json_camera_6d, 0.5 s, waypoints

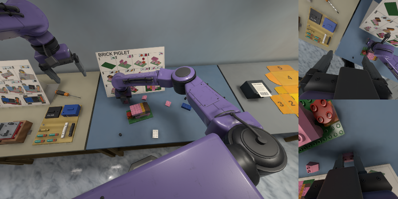R -158 12 796, 0 54 84, -99 10 -6, 32. L -329 -100 487, 0 54 84, 92 -32 21, 94. Base. Camera 696, 0 -54 -84
{"right": {"position": [-0.158, 0.012, 0.796], "rotation": [0.118, 0.838, -0.532, -0.993, 0.099, -0.065], "gripper": 0.032}, "left": {"position": [-0.329, -0.100, 0.487], "rotation": [-0.382, -0.779, 0.497, 0.924, -0.322, 0.206], "gripper": 0.094}, "base": [0.000, 0.000, 0.000]}

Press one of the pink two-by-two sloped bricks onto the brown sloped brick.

{"right": {"position": [-0.158, -0.004, 0.770], "rotation": [0.114, 0.838, -0.533, -0.993, 0.096, -0.062], "gripper": 0.021}, "left": {"position": [-0.329, -0.100, 0.487], "rotation": [-0.382, -0.779, 0.497, 0.924, -0.322, 0.206], "gripper": 0.094}, "base": [0.000, 0.000, 0.000]}
